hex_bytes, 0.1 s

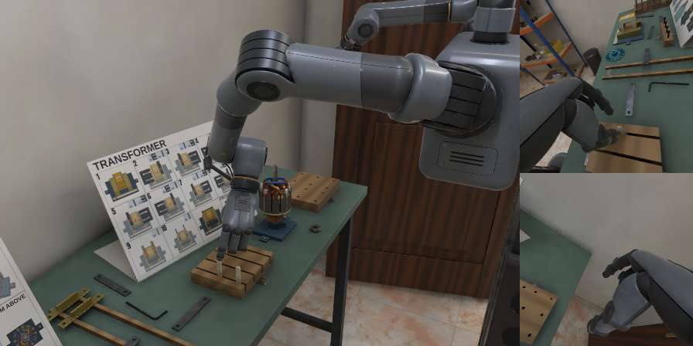R 210 387 1470, 0 100 0, -81 0 59, 50, tips 16 1 124, 28 91 126, 6 44 75, -13 40 66. L -80 602 889, -25 97 4, -7 -6 100, 13, tips 17 -26 123, 25 -67 125, 6 -44 74, -13 -40 67. Base. Camera 704, 0 42 91, 100 0 0

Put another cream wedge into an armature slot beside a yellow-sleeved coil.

8008008008008008007A8800800800800800800800800800800800800809806825800800800E047FF7F380080280D800800800800800800800800800800
